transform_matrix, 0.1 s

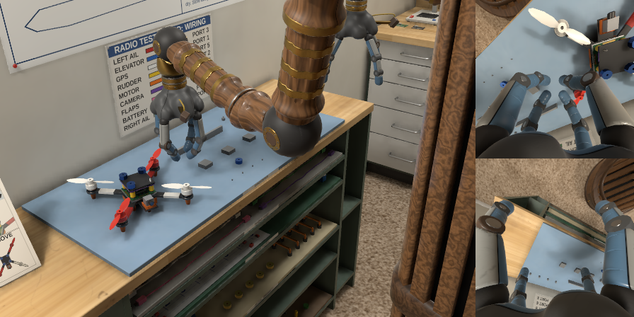R 602 -354 1061, 0 0 -100, 0 100 0, 195, tips 0 -110 179, 109 0 179, 0 109 179, -109 0 179. L 620 226 966, 0 0 -100, -47 88 0, 31, tips 0 25 179, 25 0 179, 0 -25 179, -25 0 179. Base. Camera -449 736 1598, 73 -47 -49, -55 -83 -3
right matrix: -1.000 0.000 -0.003 0.602 0.000 1.000 0.001 -0.354 0.003 0.001 -1.000 1.061; gripper: 0.195; thumb: 0.000 -0.110 0.179; index: 0.109 0.000 0.179; middle: 0.000 0.109 0.179; ring: -0.109 0.000 0.179
left matrix: -0.884 -0.467 0.000 0.620 -0.467 0.884 -0.003 0.226 0.002 -0.002 -1.000 0.966; gripper: 0.031; thumb: 0.000 0.025 0.179; index: 0.025 0.000 0.179; middle: 0.000 -0.025 0.179; ring: -0.025 0.000 0.179
base: 0.000 0.000 0.000

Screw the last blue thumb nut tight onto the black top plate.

right matrix: -1.000 0.000 -0.001 0.602 0.000 1.000 0.001 -0.354 0.001 0.001 -1.000 1.061
left matrix: -0.665 -0.747 0.000 0.619 -0.747 0.665 -0.002 0.195 0.002 -0.001 -1.000 0.961; thumb: 0.000 0.026 0.178; index: 0.025 -0.001 0.179
